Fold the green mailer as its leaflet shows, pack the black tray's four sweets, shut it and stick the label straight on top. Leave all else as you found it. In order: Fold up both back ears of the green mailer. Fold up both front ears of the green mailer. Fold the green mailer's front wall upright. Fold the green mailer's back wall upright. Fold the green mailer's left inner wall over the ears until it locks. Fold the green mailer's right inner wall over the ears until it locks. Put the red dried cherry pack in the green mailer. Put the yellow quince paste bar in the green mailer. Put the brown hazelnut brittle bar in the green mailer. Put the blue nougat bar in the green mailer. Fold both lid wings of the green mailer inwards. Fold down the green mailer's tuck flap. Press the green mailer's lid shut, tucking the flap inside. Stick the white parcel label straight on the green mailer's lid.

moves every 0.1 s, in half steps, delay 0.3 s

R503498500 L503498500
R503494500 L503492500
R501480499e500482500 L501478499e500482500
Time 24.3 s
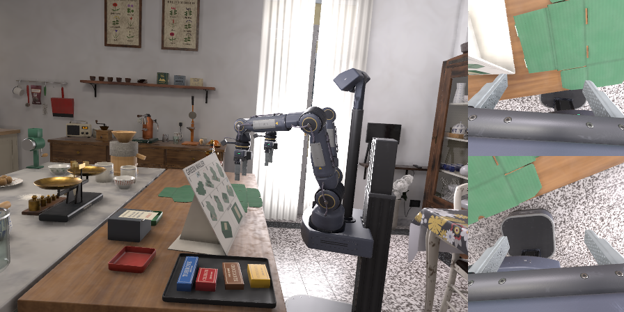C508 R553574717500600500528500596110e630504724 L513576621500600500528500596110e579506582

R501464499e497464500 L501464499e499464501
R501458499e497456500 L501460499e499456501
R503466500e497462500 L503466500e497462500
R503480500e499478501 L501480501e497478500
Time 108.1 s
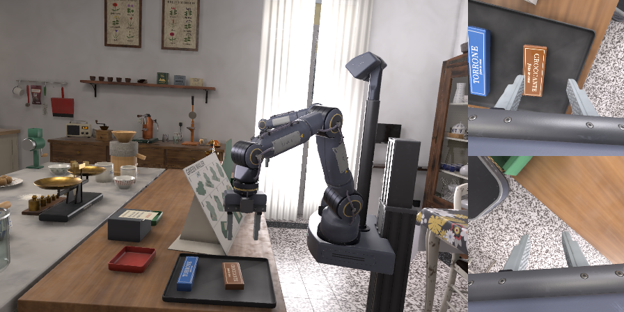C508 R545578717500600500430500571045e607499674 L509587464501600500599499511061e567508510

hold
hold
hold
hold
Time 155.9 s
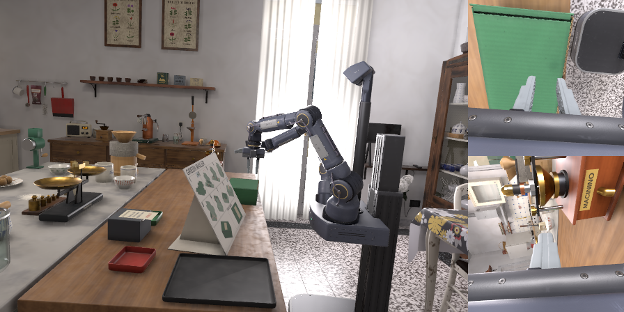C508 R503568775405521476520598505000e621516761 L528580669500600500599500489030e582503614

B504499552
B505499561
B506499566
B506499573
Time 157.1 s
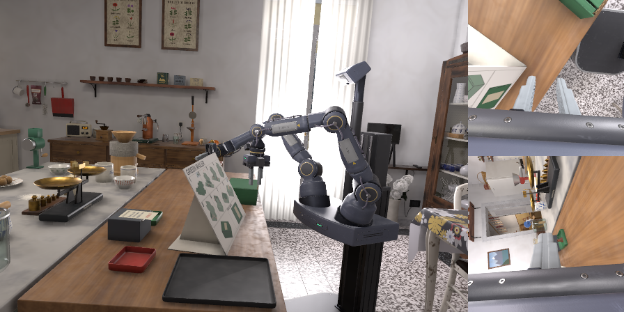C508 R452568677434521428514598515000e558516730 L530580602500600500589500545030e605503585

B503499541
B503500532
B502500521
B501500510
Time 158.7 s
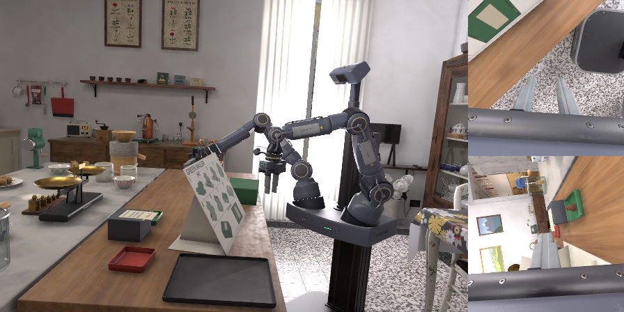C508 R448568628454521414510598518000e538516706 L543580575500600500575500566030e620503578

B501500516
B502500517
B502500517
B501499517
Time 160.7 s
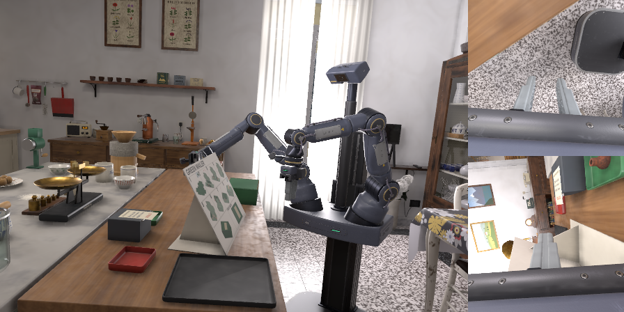C508 R455568587473521406506598520000e526516682 L558580555500600500559500581030e633503574

hold
B500500502
B501500503
B501500504
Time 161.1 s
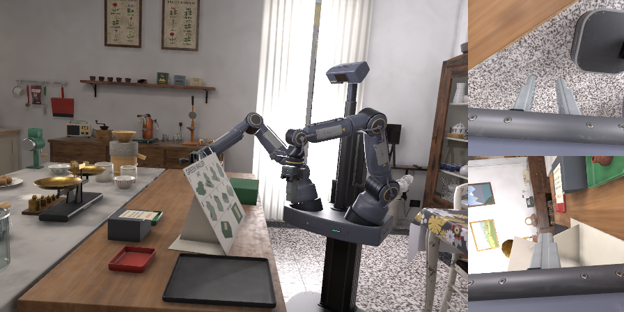C508 R455568586474521406506598520000e526516681 L559580555500600500559500581030e633503574

B500500505
B500500506
B501500507
B501500507
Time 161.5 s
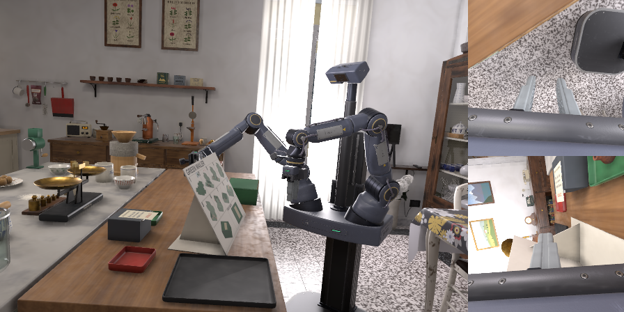C508 R456568583475521405506598520000e526516680 L560580553500600500558500582030e634503574

B501500508
B500500508
B500499508
B501499508
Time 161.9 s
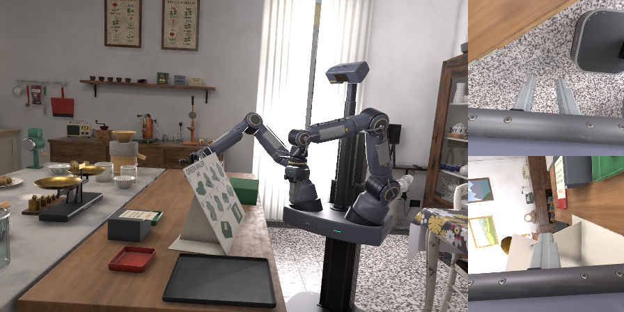C508 R457568579477521405505598520000e525516677 L562580552500600500556500583030e636503574

B501500509
B501500508
B501500507
B500500507
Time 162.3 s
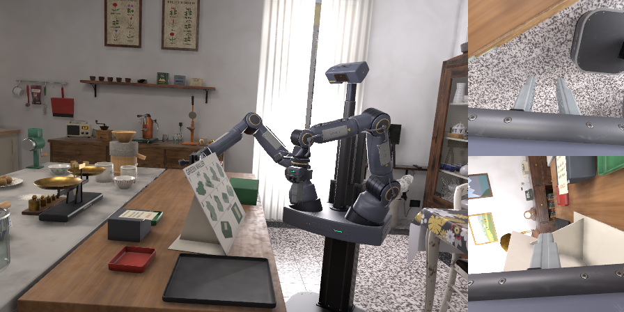C508 R458568575479521404505598520000e524516674 L564580550500600500554500584030e637503574

B500500506
B500500505
B501500504
B501500503
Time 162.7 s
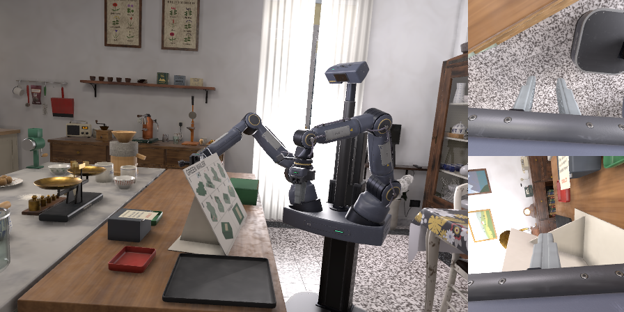C508 R460568571482521404504598520000e523516672 L566580548500600500552500585030e639503574

hold
hold
hold
R503498500500500500500
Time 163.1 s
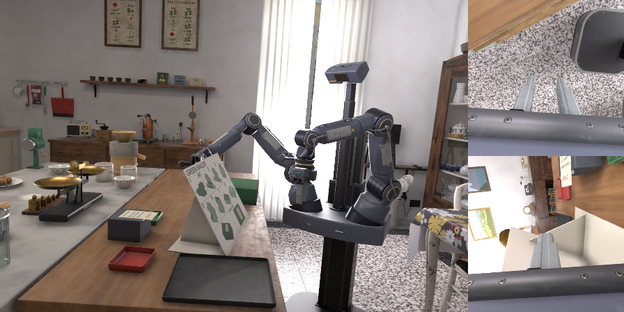C508 R461568569482521404504598520000e523516670 L567580547500600500551500586030e639503574

Re489516520
Re483528537
Re480532540
Re482534538
R504498501e482536535
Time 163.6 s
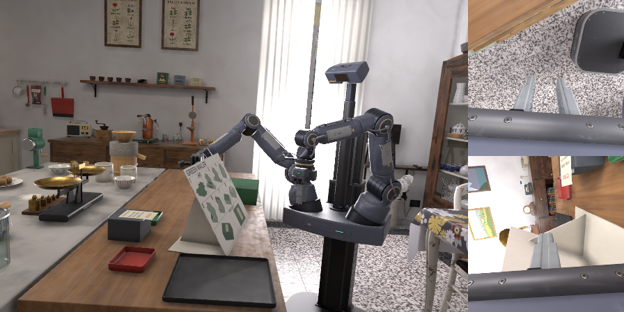C508 R461568569483521404504598520000e521519674 L567580547500600500551500586030e639504574

Re482540535
Re482540533
Re482540527
Re484540524
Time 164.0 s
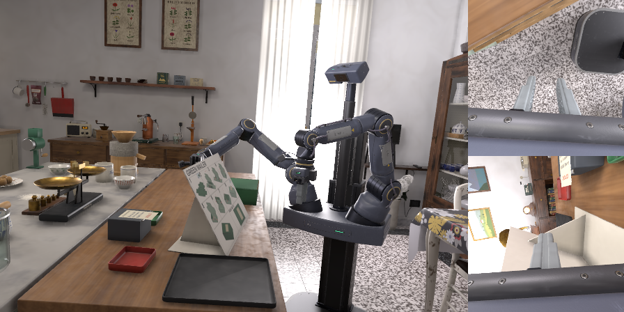C508 R461568569482521404504598520000e517527683 L567580547500600500551500586030e639504574

Re486538520
Re487536518
Re486538517
Re487538516
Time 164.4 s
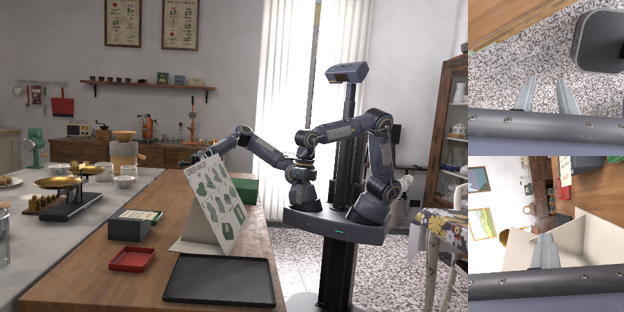C508 R461568569482521404504598520000e514535688 L567580547500600500551500586030e639504574

Re489536511
Re492530508
hold
hold
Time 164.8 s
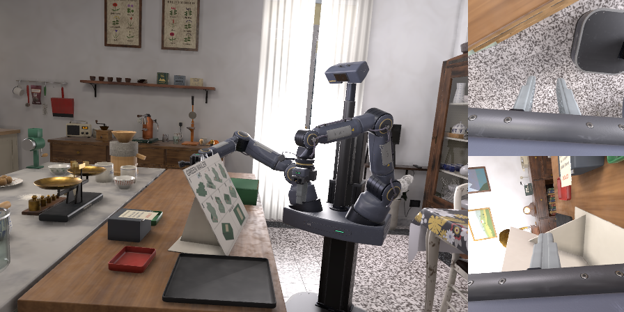C508 R461568569482521404504598520000e511543692 L567580547500600500551500586030e639503573

hold
R472514492500504500530
R439528482500510500500
R428534476501512501500
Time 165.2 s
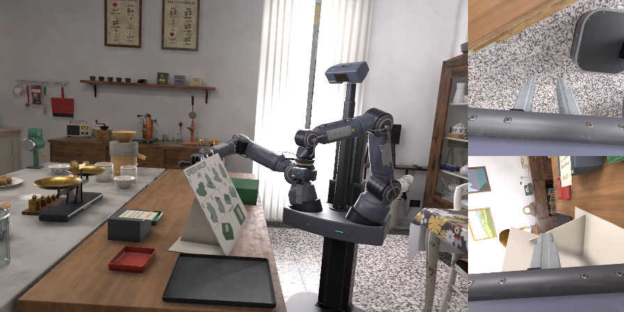C508 R461568569482520404504598520000e511545693 L567580547500600500551500586030e639504574

R429532475501512501500
R439528465500512500500
R450524451500514500500
R476514436500514503500
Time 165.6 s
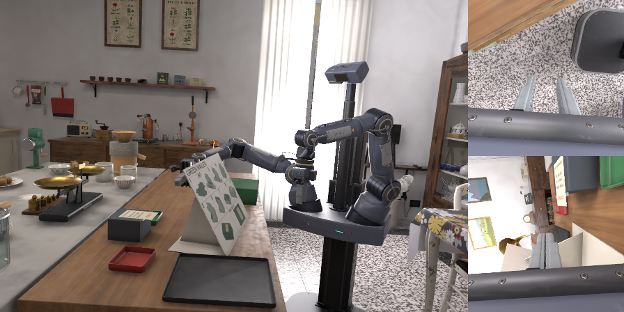C508 R446575564475521406506598520014e505551683 L567580547500600500551500586030e639504574

R499504428500512503500
R508498435500508500500
R511496452500506500500
R508496477500504500500
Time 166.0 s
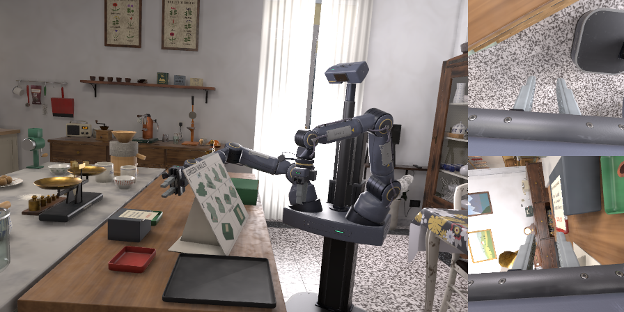C508 R439579551466521408506598520030e502554669 L567580547500600500551500586030e639503574

R506496494
hold
R503498500
R503502500
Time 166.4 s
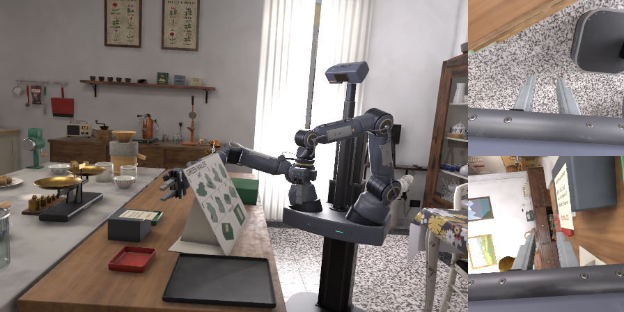C508 R440579544464521409507598519030e502553664 L567580547500600500551500586030e639503574

R506520497
R506540494
R504548487500502500500
R499544479
R493532467
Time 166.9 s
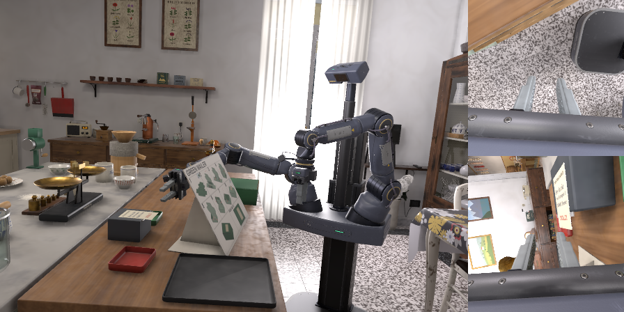C508 R440582543464521409507598519030e501557663 L567580547500600500551500586030e639503574

R487520462
R489510463
R492504472500500500470
R496502484
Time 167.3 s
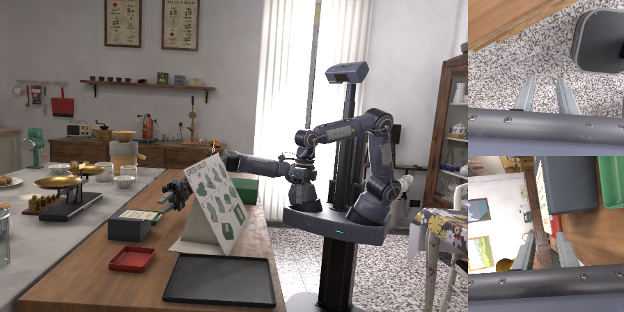C508 R439591538463521409508598519030e500565656 L567580547500600500551500586030e639503574

hold
hold
hold
hold
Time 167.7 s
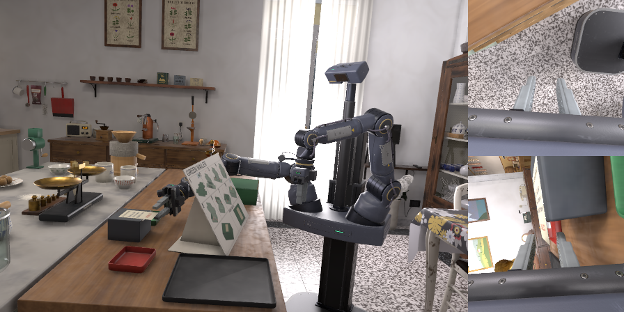C508 R437593533463521409508598519030e500566651 L567580547500600500551500586030e639503574

hold
hold
R503500500
R501494501
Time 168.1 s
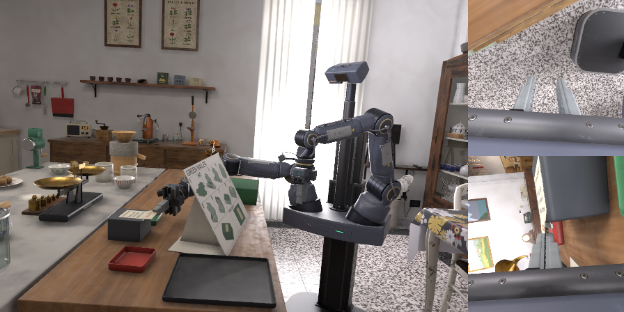C508 R437592533463520409507598519000e500566651 L567580547500600500551500586030e639503574

R501486501
R499474501
R496466501
R496458501
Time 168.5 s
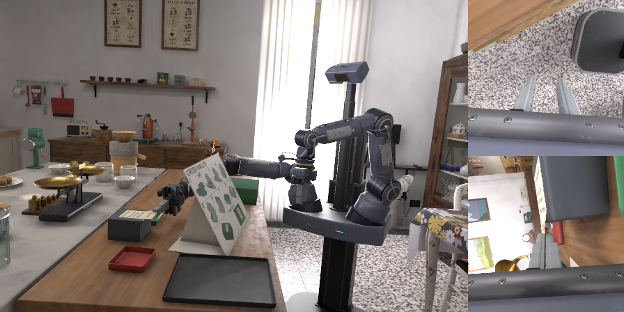C508 R437592533463521409508598519000e500565651 L567580547500600500551500586030e639504574

R494452503 L503498506500496500506
R496454501 L497494528500482503500
R501460507 L493490552500466506500
R520478540500494500500 L492486565499458507500
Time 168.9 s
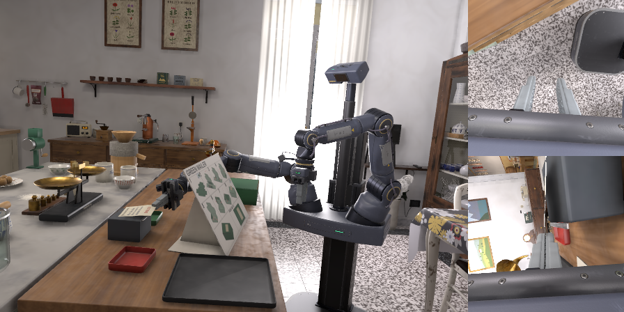C508 R435584533463521409508598519000e501558650 L567580547500600500551500586030e639503574

R535494575500486500500 L492486565499456507500
R540498593499484501500e497510607 L490488566501458507500
R541500595499484501500e503512605 L490488564501458507500
R542500593500484500500e511508599 L490486564499456507500
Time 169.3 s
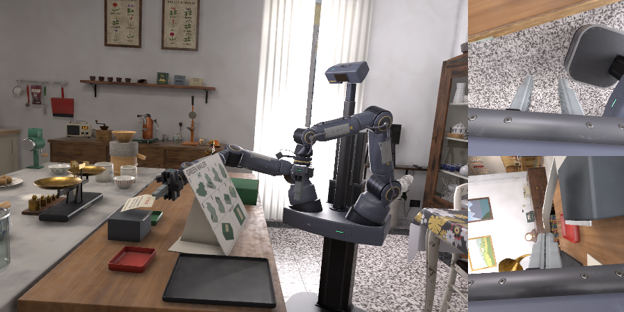C508 R437578539466521408507598520000e502554659 L565578558496600498527503596036e641500581

R541498589500484500500 L492488562499458507500
R535498575500486500500 L494490554501464507500
R527498555500488500500 L496492538501474504500
R517498531 L499494518500486503500
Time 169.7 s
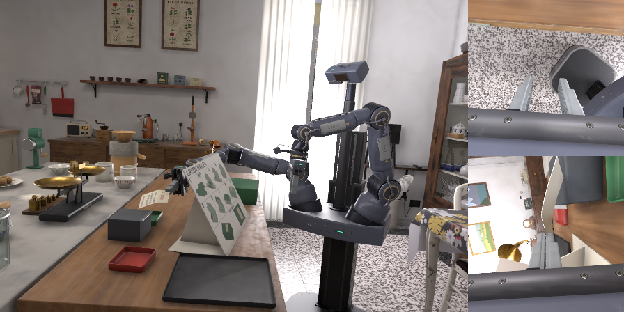C508 R445579559477521405505598520000e504555681 L562575573492600496495504600036e642497589

hold
hold
hold
hold
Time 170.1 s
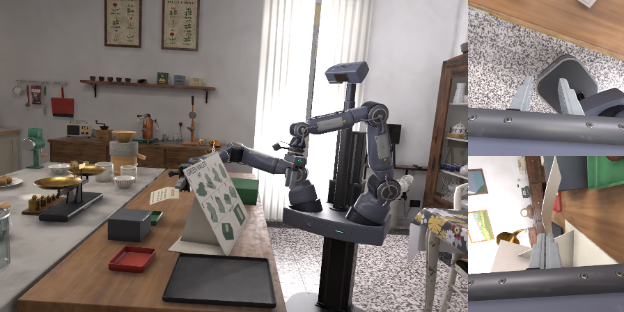C508 R450579569483521404504598521000e506555688 L561574580489599495478503598036e643496592

hold
B500500498
B498500490
B495501478
